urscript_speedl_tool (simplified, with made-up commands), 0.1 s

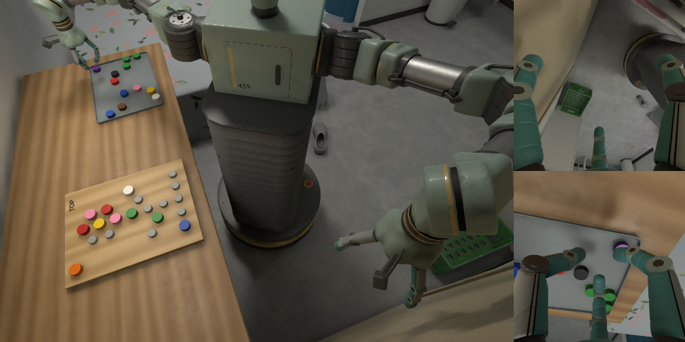R -717 717 985, 1 100 0, -5 0 100, 41, tips 0 -28 146, 24 14 146, -25 14 147. L 216 532 142, 0 100 0, -97 0 23, 142, tips 0 82 147, 71 -41 147, -71 -41 147. Base. Camera 1574, -3 85 53, 100 4 0

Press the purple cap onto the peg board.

right: speedl(in_tool([0.021, 0.077, 0.040, 0.01, 0.00, -0.13]), a=5)
right: rq_move(183)
right: set_thumb([0.000, 0.000, 0.000])
right: set_index([0.000, 0.000, 0.000])
right: set_middle([0.000, 0.000, 0.000])
left: speedl(in_tool([0.000, 0.000, 0.000, 0.00, 0.00, 0.00]), a=5)
left: rq_move(0)
left: set_thumb([0.000, 0.000, 0.000])
left: set_index([0.000, 0.000, 0.000])
left: set_middle([0.000, 0.000, 0.000])
set_base([0.000, 0.000, 0.00])
